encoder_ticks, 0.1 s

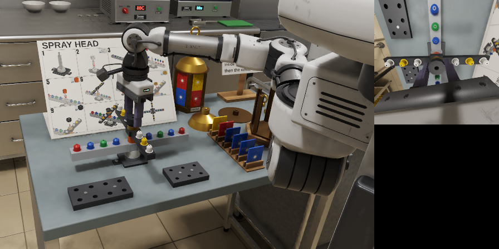R joints 61 97 -87 101 -82 90 -40, 744 -88 132, 1 1 -100, 98 -18 1, 37. Torso joints 635. Base. Camera 76 507 590, 56 -69 -46, -75 -66 9
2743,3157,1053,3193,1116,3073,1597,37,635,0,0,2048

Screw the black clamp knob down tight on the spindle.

2741,3175,1036,3186,1135,3063,1942,0,635,0,0,2048
